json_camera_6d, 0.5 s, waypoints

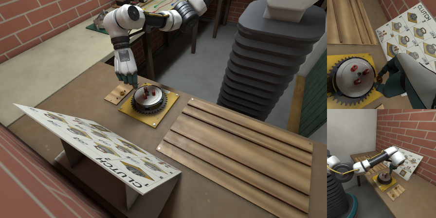R -114 -99 669, 5 65 76, 23 73 -64, 6, tips 15 32 124, 16 62 125, 6 45 63, -10 43 56, -22 41 51. Base. Camera 558, -6 -64 -76
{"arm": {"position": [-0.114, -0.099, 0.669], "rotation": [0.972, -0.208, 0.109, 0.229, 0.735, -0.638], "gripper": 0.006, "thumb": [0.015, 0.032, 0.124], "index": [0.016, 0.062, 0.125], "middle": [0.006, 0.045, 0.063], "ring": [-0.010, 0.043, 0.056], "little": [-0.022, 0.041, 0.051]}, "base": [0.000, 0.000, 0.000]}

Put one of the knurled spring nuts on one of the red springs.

{"arm": {"position": [-0.082, -0.083, 0.667], "rotation": [0.860, -0.419, 0.291, 0.507, 0.638, -0.579], "gripper": 0.000, "thumb": [0.016, 0.042, 0.122], "index": [0.017, 0.053, 0.123], "middle": [0.006, 0.045, 0.062], "ring": [-0.011, 0.043, 0.055], "little": [-0.021, 0.041, 0.051]}, "base": [0.000, 0.000, 0.000]}
